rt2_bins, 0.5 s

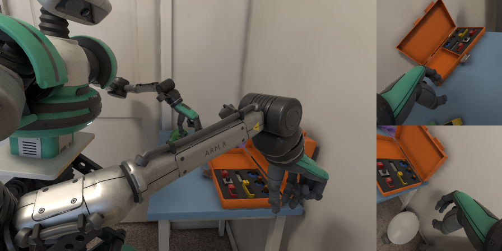R 564 -272 911, 0 0 -100, 90 44 0, 24, tips 15 27 124, 24 66 125, 7 66 125, -10 41 66, -22 39 60. L 420 218 865, 1 -1 -100, -95 32 -1, 32, tips 15 -24 125, 24 -71 125, 7 -70 126, -10 -40 66, -22 -39 60. Base. Camera 346 -593 1175, 8 95 -31, 100 -8 3

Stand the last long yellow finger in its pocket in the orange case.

0 128 128 128 128 128 128 192 128 128 128 128 128 128 128 128 128 128 128 128 128 128 128 100 162 119 128 127 124 172 128 128 128 128 128 128 128 128 128 128 128 128 128 128 128 128 128 128
